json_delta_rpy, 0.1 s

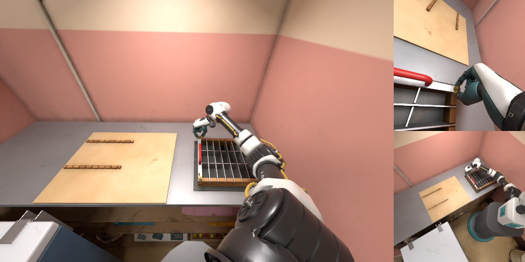R 483 -528 77, -1 0 -100, 90 43 0, 1, tips 7 36 123, 18 59 125, 6 44 68, -10 40 60, -21 39 55. Base. Head -45 38. Camera 67 -68 629, 53 -56 -64, -71 -70 2

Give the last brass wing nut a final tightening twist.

{"arm": {"position": {"x": -0.1, "y": 0.6, "z": 0.0}, "rotation": {"roll": 0.0, "pitch": -0.4, "yaw": -6.1}, "grip": 0.00, "thumb": {"thumb_x": 1.7, "thumb_y": 2.9, "thumb_z": -2.4}, "index": {"index_x": 1.4, "index_y": -2.4, "index_z": -3.0}, "ring": {"ring_x": 0.1, "ring_y": 0.9, "ring_z": -1.5}, "little": {"little_x": -0.5, "little_y": 1.1, "little_z": -1.2}}}
